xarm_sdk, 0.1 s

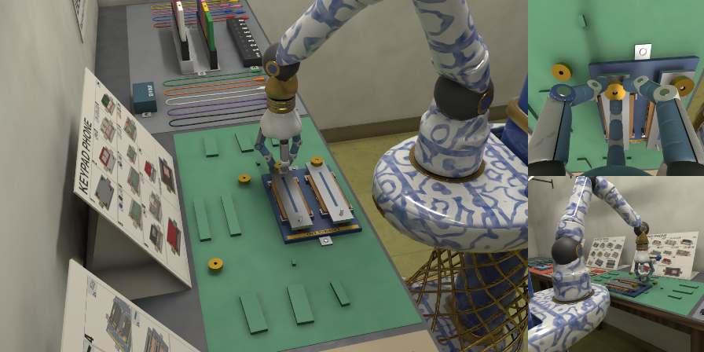R 408 -101 52, -1 0 -100, -82 57 1, 21, tips 0 -19 147, 16 9 146, -15 9 146. Base. Camera 662 822 768, -18 -77 -62, -97 23 -1
arm.set_servo_cartesian([407.9, -101.1, 52.2, 179.6, -0.3, -124.7])
arm.set_gripper_position(123)
arm.move_thumb(0.0, -19.2, 146.6)
arm.move_index(15.5, 8.9, 146.3)
arm.move_middle(-15.5, 8.9, 146.0)
base.move(0.0, 0.0, 0.0)

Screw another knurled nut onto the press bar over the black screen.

arm.set_servo_cartesian([408.0, -102.1, 53.0, 179.6, -0.4, -124.5])
arm.set_gripper_position(35)
arm.move_thumb(0.0, -9.2, 142.6)
arm.move_index(5.5, 0.9, 141.3)
arm.move_middle(-6.5, -0.1, 141.0)
base.move(0.0, 0.1, 0.0)
